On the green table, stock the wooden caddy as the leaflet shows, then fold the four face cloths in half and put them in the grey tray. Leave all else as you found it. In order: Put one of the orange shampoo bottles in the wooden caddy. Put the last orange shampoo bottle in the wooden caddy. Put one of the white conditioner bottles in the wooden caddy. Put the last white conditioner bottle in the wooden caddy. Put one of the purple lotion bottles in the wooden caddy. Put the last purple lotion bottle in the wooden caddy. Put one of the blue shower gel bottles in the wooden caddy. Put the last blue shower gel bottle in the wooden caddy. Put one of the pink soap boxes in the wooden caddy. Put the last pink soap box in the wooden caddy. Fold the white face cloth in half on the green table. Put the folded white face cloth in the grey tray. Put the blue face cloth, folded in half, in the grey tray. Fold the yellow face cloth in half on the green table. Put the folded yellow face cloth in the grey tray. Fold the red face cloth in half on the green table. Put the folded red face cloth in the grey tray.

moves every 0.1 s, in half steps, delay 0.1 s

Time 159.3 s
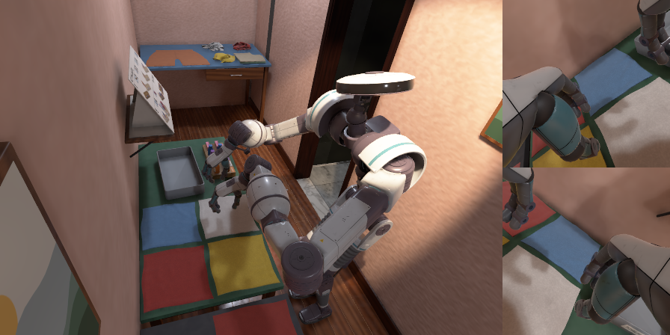C538 R478734523501600500407500464030t522532653i530583654m506584654e550733624 L492734477499600500598501520050t521478653i530407654m506407654e552683371

R502498465 L502498465e524488474 B495483500
R501502467 L499500466 B495483500
R498500468 L499500466 B496483500
R500502464 L502502465 B496483501
R500500464 L499500466 B495483501
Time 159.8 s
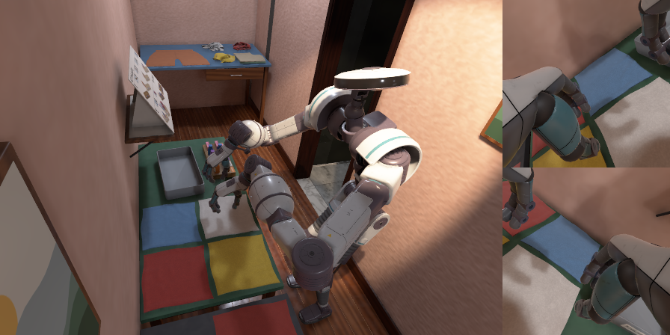C538 R479734524501600500407500464030t522532653i530583654m506584654e545736625 L492734477499600500598501520050t521478653i530407654m506407654e559682373

R499498466 L499500466 B495483500
R501498467 L501500467 B495483500
R501500467 L503500468e524488479 B495484500
R501502467 L501502467 B496484500
R501500467 L499498466 B496484500
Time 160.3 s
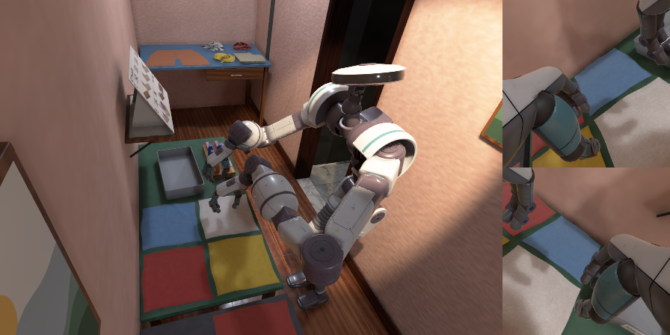C538 R479734523501600500407500464030t522532653i530583654m506584654e540739625 L492734477499600500598501520050t521478653i530407654m506407654e567680376

R499500466 L498500468 B496484500
R499500470 L500500469 B495484500
R502500470 L502500470 B496485500
R501498471 L501500471 B496485500
R500498469 L500500469 B496486500
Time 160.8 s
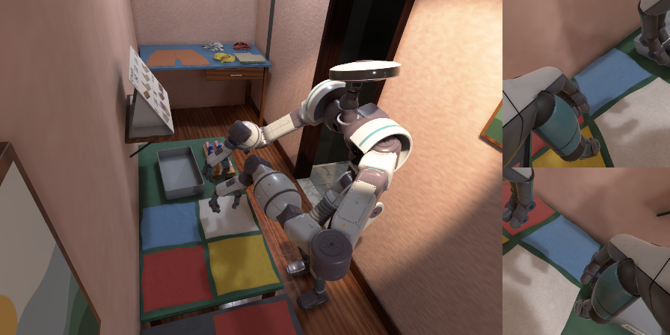C538 R478734524501600500407501464030t522532653i530583654m506584654e536740625 L492734477499600500598501520050t521478653i530407654m506407654e574679380

R499502470 L500502469e523488485 B496486500
R500500473 L500500473 B496486500
R500498473 L500500473 B496486500
R502500474 L501500476 B496487500
R501500476 L499500475 B497488500
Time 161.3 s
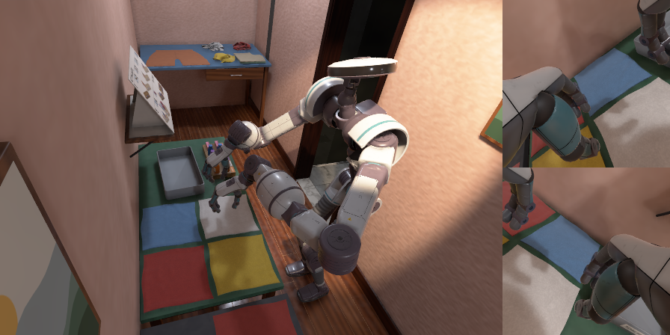C538 R478734524501600500407501464030t522532653i530583654m506584654e533741626 L492734477499600500598501520050t521478653i530407654m506407654e580677384

R501500476 L500500473 B497488500
R499502475 L499500475 B497489500
R500500478 L500500478 B497489500
R501498480 L501500480 B497490500
R501500480 L501500480 B497490501
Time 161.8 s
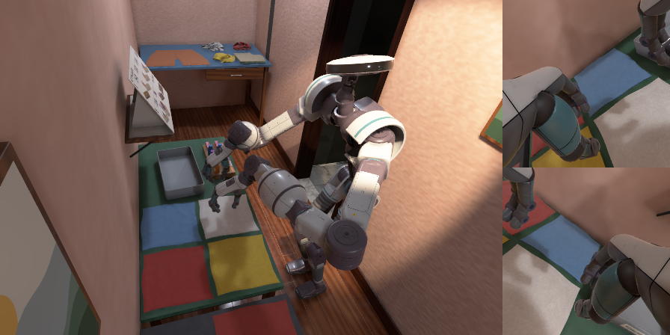C538 R478734524501600500407501464030t522532653i530583654m506584654e530742626 L492734477499600500598501520050t521478653i530407654m506407654e586676388

R501502480 L501500480 B497491500
R500500482 L500500482 B498491500
R499500484 L499500484 B498492500
R498500486 L498500486 B498492500
R500500487 L500500487e506488496 B498493500
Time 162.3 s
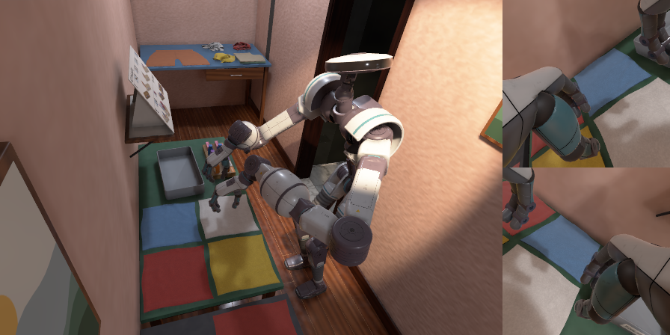C538 R478734524501600500407500464030t522532653i530583654m506584654e529742627 L492734477499600500598501520050t521478653i530407654m506407654e589676390

R500498487 L502500487e510490494 B498494500
R501500489 L501500489 B498495500
R501500489 L501500489 B499495500
R500500491 L500500491 B499496500
R499500493 L498500495 B499497500
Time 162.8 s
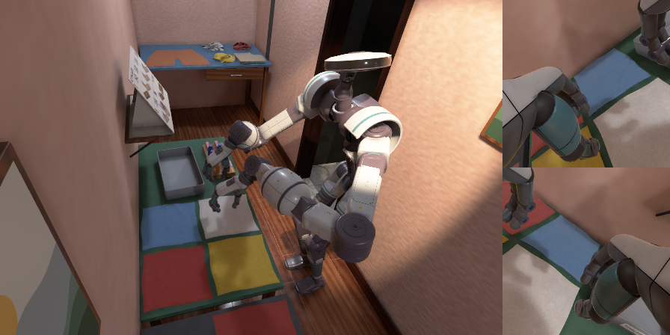C538 R478734524500600500407500464030t522532653i530583654m506584654e528743627 L492734478499600500598501520050t521478653i530407654m506407654e591674392

R500502496 L500500496 B499497500
R502500496
R501500498 L502500496
B500499500
R499502497 L499502497
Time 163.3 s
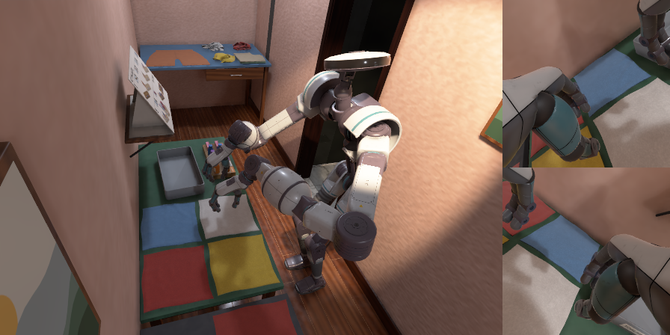C538 R478734524501600500407500464030t522532653i530583654m506584654e528743627 L492734478499600500598501520050t521478653i530407654m506407654e593674393

hold
hold
hold
hold
E510502
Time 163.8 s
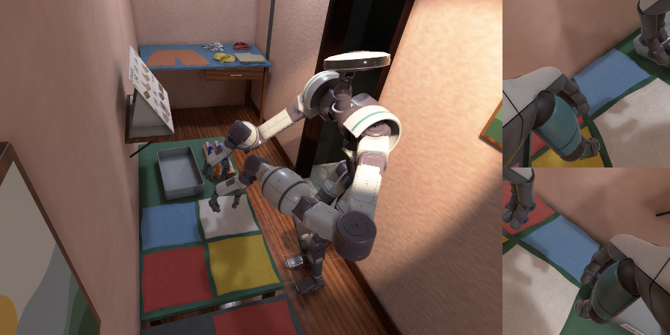C538 R478734524501600500407500464030t522532653i530583654m506584654e528743627 L492734478499600500598501520050t521478653i530407654m506407654e593674393

E532507
E563513
E596519
E623525
E643529
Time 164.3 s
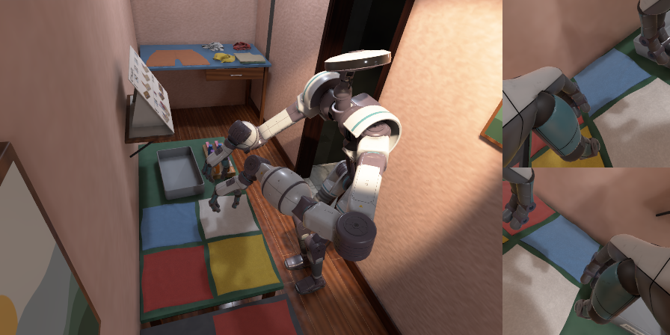C538 R478734524501600500407500464030t522532653i530583654m506584654e528743627 L492734478499600500598501520050t521478653i530407654m506407654e593674393

E652531
E651531
E639529
E617524
E586518
